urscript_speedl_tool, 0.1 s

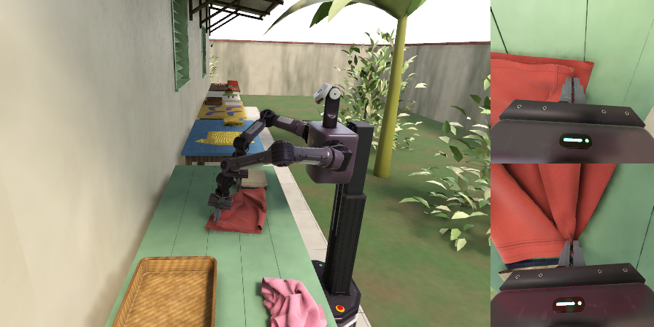R -16 790 1696, 0 100 0, -100 0 1, 4. L -117 779 1308, -19 98 -1, -98 -19 5, 3. Base. Camera 1625, 1 35 94, 100 -3 0

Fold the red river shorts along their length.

speedl(in_tool([0.002, 0.006, 0.009, 0.00, 0.00, 0.00]), a=5) # right
rq_move(255) # right
speedl(in_tool([0.000, 0.000, 0.000, 0.00, 0.00, 0.00]), a=5) # left
rq_move(241) # left
set_base([0.000, 0.000, 0.00])
